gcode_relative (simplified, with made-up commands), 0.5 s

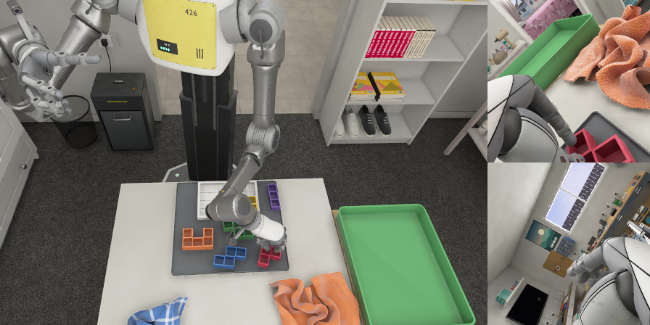R 557 -24 674, -2 99 14, 100 2 -4, 104, tips 9 -10 133, 25 112 135, 7 113 135, -11 113 131. L 497 412 53, -4 12 -99, 4 -99 -13, 4, tips 16 -36 134, 17 -65 135, 7 -47 80, -11 -43 71. Base. Camera 976 371 1087, -61 -10 -79, -25 97 6

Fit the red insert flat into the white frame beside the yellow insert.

T2 G91 G1 X-0.7 Y0.1 Z-20.2 A-0.6 B0.5 C0.0 S0.0
T2 M100 (thumb) 0.2 -6.3 -1.5
T2 M100 (index) -0.1 5.3 -2.0
T2 M100 (middle) 0.3 0.0 -1.7
T2 M100 (ring) 0.0 -1.6 -0.5
